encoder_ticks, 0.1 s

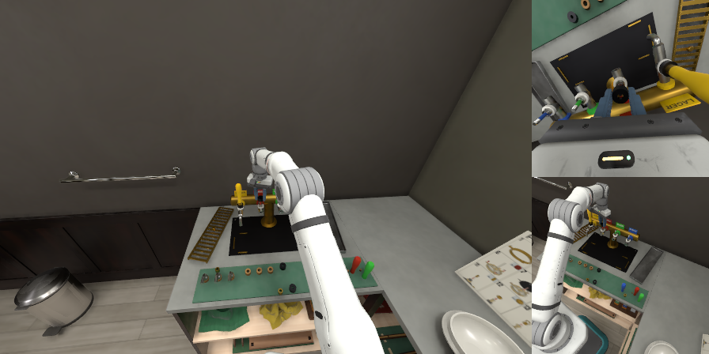R joints -24 48 60 0 72 -151, 689 278 259, 0 0 -100, 8 100 0, 29. Torso joints 552. Base. Camera 13 162 806, 84 11 -53, 13 -99 0
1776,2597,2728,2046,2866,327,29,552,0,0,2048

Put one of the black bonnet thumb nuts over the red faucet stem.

1776,2605,2743,2046,2843,326,0,552,0,0,2048
